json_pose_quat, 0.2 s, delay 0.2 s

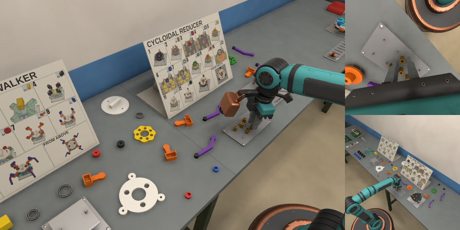R 456 142 36, 0 0 -100, -97 25 0, 22. Base. Camera -38 772 741, 63 -36 -69, -43 -90 7
{"arm": {"position": [0.456, 0.142, 0.036], "rotation": [0.001, -0.610, 0.792, 0.002], "gripper": 0.022}, "base": [0.000, 0.000, 0.000]}

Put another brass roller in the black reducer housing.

{"arm": {"position": [0.456, 0.142, 0.028]}}
